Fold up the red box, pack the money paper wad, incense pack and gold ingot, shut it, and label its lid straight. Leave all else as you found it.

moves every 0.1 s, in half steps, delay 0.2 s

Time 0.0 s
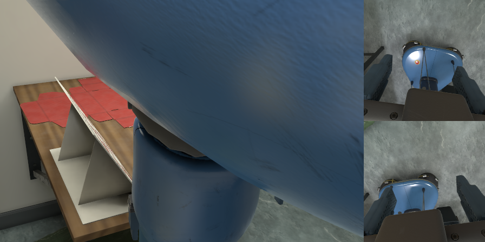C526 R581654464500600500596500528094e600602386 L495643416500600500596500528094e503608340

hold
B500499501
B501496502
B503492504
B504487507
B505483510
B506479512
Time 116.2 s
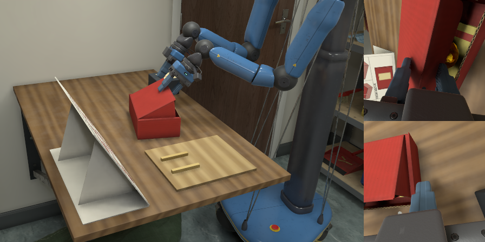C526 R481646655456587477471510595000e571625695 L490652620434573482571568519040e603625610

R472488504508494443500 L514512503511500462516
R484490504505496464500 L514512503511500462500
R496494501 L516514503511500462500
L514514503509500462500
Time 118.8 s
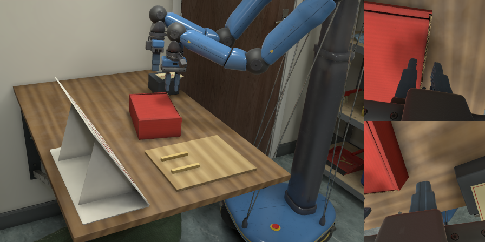C526 R483644679497598482486517598000e560613703 L499650642495600500599505513025e577611621

B476502442
B481502452
B487501467
B494500484
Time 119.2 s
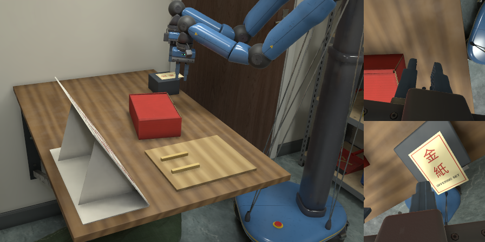C526 R498643705494598483502517598000e579613717 L508650666495600500600505497025e581611633

hold
hold
hold
hold
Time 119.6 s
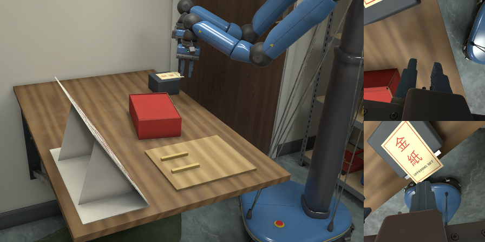C526 R503643712493598483506517598000e582613719 L511650672495600501600505492025e582611635

hold
R501498513510482515524 L485494472504474499476
R497500525522462530500 L463492441507448497500
R505502524525456533500 L454490430507440495500
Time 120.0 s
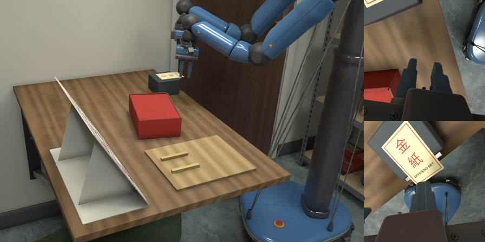C526 R502643713489598486500514599000e583614719 L509650669495600501600505500025e581611634

R515504518525458533500 L455490432507438495500
R525504514526458535500 L457490433507438497500
R530504510524456536500 L460490434507440497500
R530504506524456534500 L459488432507440495500
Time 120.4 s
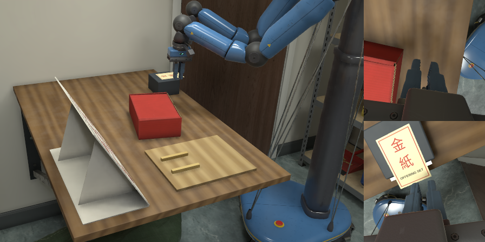C526 R505644717466594498466490594024e598622718 L499648654497600506589500546000e575608627

R529504504525458533500 L457490433507440495500
R530504501526458535500 L455490433507440497500
R530506499526458535500 L455490432507440497500
R530506501524458534500 L457490433507440497500
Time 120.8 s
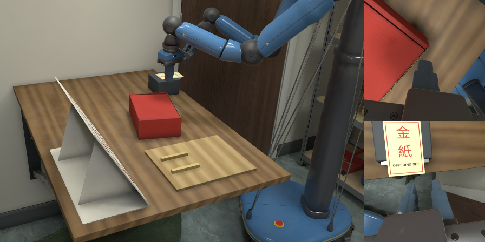C526 R512645718443582499444462574024e619628717 L489646639497599510558494581000e568604620

R530508501524456534500 L457490433507440497500
R527512498524456536500 L458490435507440495500
R522518496524458536500 L457488433507440495500
R512522493526458535500 L457490433507440497500
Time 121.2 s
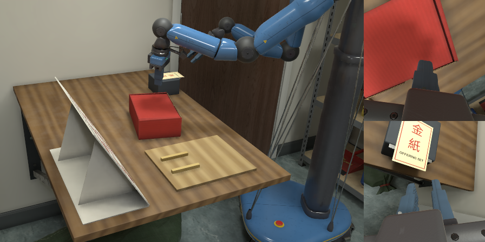C526 R518647718425565491438435543024e639629717 L480644624494599514515487598000e562598612

R501526491526456535500 L459490436506444498500
R492524490524456534500 L475494462504466499500
R486522492524458534500 L491498488
R483520494524460534500 L500500500500498500500
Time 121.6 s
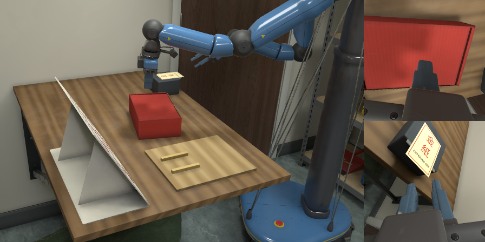C526 R519652716416549477447416514024e647628714 L472642612491598515478483596000e556591606

R482520492522464530500
R481520490516476520500
R481520490
R489512493
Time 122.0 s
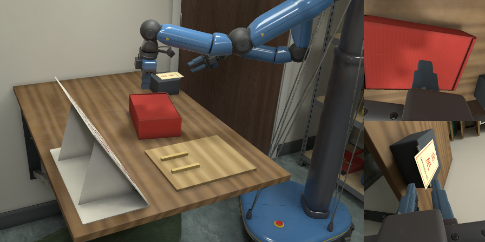C526 R515657715415534460469406486024e641629715 L472642611491598515476483595000e556591606

R499502496
R502500499
hold
R497500499
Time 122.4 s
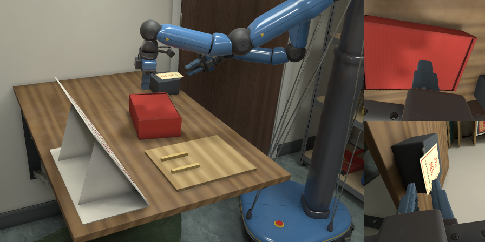C526 R513659713415534459469406485024e639629716 L472642611491598516476483596000e556591606

R479504491
R459510481498498501500
R455508478
R463504482500500500490
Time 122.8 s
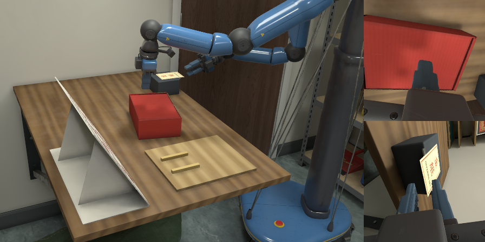C526 R510660712415534459469406485024e635629717 L472642611491598515476483596000e556591606

R476502488
R487502494
hold
hold
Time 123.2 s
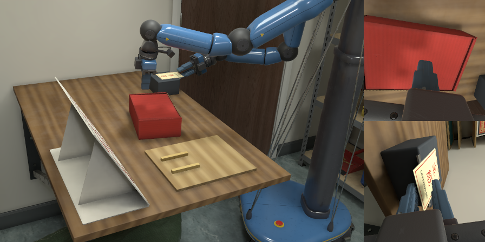C526 R503661709416534459469406485021e630629718 L472642611491598515476483596000e556591606

R500500500500500500486
R500500500
hold
hold
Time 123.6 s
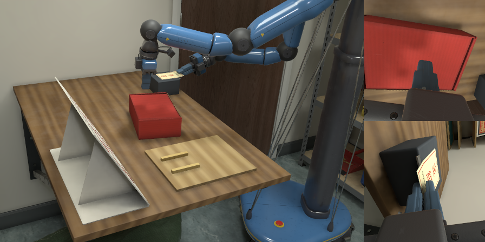C526 R502660708415533458470406485000e630629718 L472642611491598516476483596000e556591606

R503508501
R510504505
R519500510
R534492515499500503500
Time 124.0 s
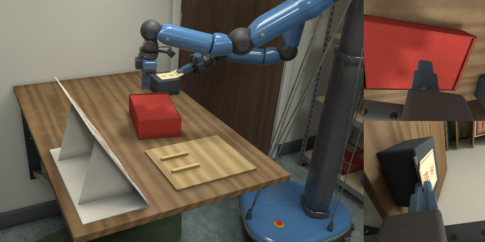C526 R502660708415533458471405486000e630629718 L472642611491598516476483596000e556591606

R541482519495500508500
R539468519494500513500
R534456515493500515500
R521442494495502510500
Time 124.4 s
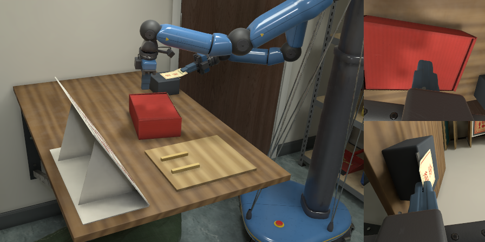C526 R511656712414527458476404488000e638629716 L472642612491598515476483596000e556591606

R511436466498506505500
R494456434499506503500 L500500500
R480484409498506501500
R474498399498508501500
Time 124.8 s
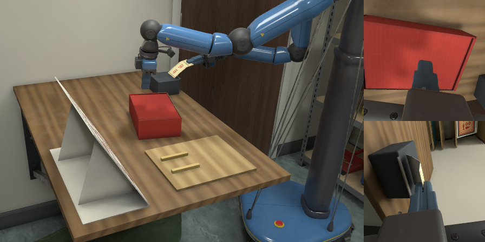C526 R513645708411522460480402491000e644629715 L472642611491598515476483596000e556591606

R472502399501508502500
R476502409501506502500
R481502422499504503500
R482502430498504501500
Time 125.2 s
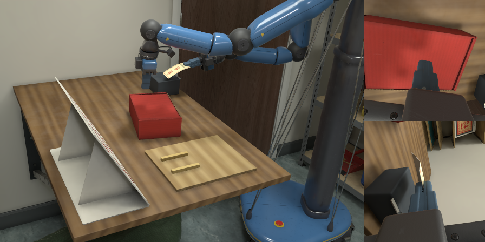C526 R507645684409521465481402492000e640629718 L472642611491598515476483596000e556591606

R483500432500504500500
R483500434501504502500
R483502434498504501500
R482502430498504501500
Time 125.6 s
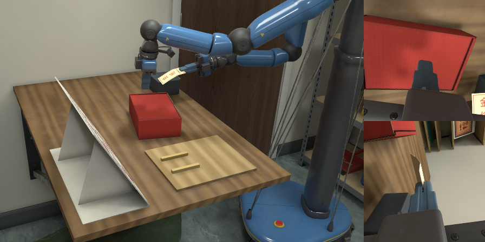C526 R503645668407519468482402493000e632629716 L472642611491598515476483596000e556591606

R479502422500504500500
R477502417500506500500
R475502407499506503500
R474502399499506503500
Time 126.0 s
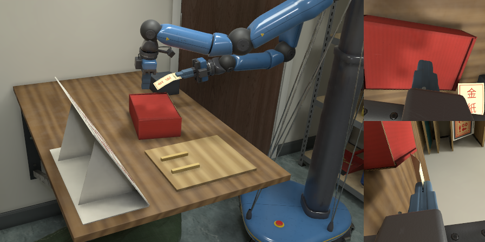C526 R498646651406519471482402495000e622628710 L472642611491598515476483596000e556591606

R474500397500506500500
R474500397500504500500
R474502397
R477504410
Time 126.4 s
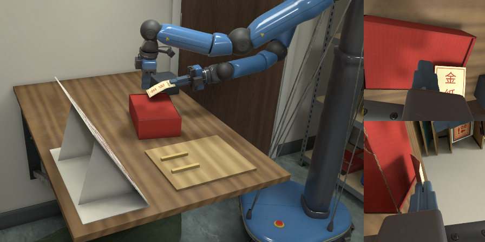C526 R493646631405517475483401496000e608623695 L472642611491598515476483596000e556591606

R487502449
hold
hold
hold
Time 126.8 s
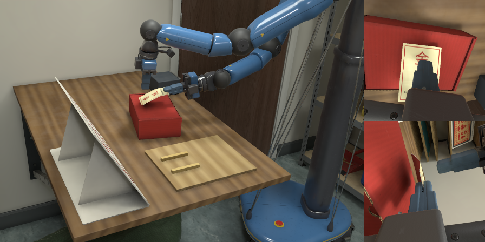C526 R489646616405517475483401496000e601616685 L471642611491598516476483596000e556591606

hold
R503522503 L498544505
R506542504500498500500 L495580510501500502500
R505544502 L499560509
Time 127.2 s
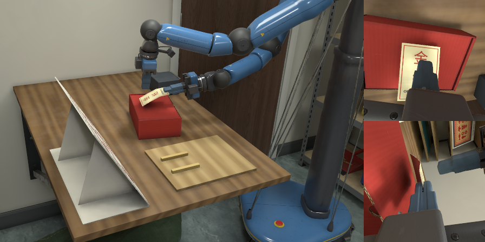C526 R490648616405517475483401496000e601616685 L471646612491598515476483596000e556591606

R503534501
R503522501 L501500502
R503512501 L501500502
L500516500
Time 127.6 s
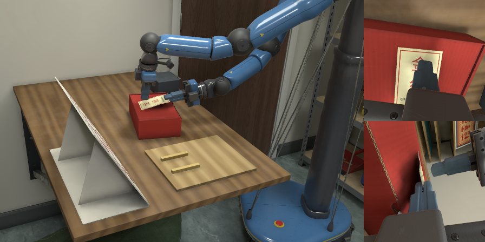C526 R490656617405517474483402495000e599615683 L471653613491598516476482596000e557591607

L500532500
L502532499
L500522500
L500516500
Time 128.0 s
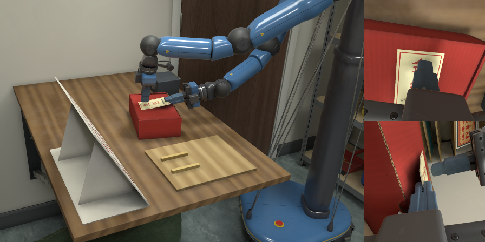C526 R490657617405517474483401496000e599615683 L471658613491598516476482595000e556591607

R500498500500500500512 L500512500
L500510500
hold
hold
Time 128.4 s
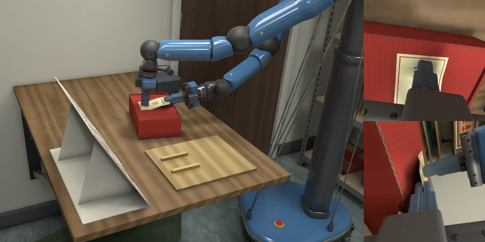C526 R490656617405517474483401496000e599615683 L471660613490598516476482595000e555589607

hold
hold
R503502501
R521498505
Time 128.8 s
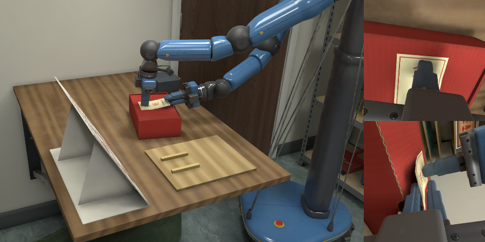C526 R491657617405517474483401495012e599615683 L471660613490598516476482595000e555589607

R540492515
R545486534502492495500
R538480550503484492500
R521480554503484492500 L503496501
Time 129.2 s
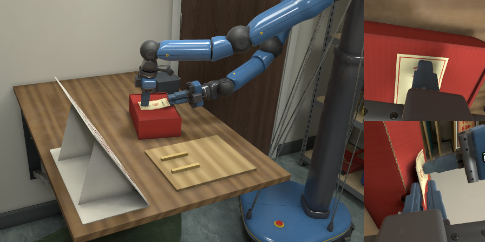C526 R498655621406519472481402494012e608621691 L471660613490598516476482595000e555589607

R502486555502486493500 L505484502
R494490552502486495518 L507474502
R493492550504488494500 L519480504
R492492548502488495500 L531496508
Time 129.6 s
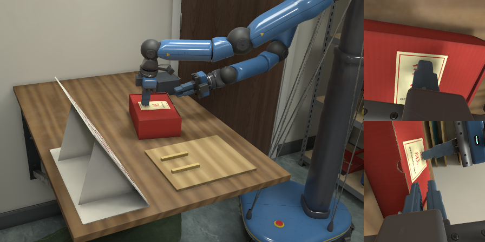C526 R500652633411525462477403490012e616626703 L472657613490598516476482596000e557593607

R492492548502488495500 L538508511
R491492550502488495500 L536510510
R489494556503486492500 L519512504
R488492558503486492500 L504514500
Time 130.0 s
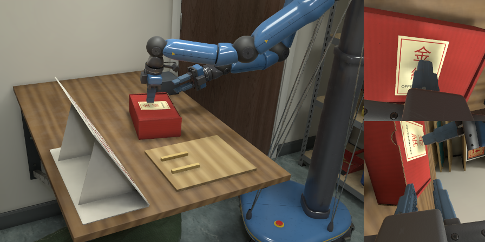C526 R498650644416530455474405486030e618627708 L479658615490598516476482596000e565601608

R491494544502488495500 L500514500
R496498519 L500514500
R499498503 L502498499
L509474501
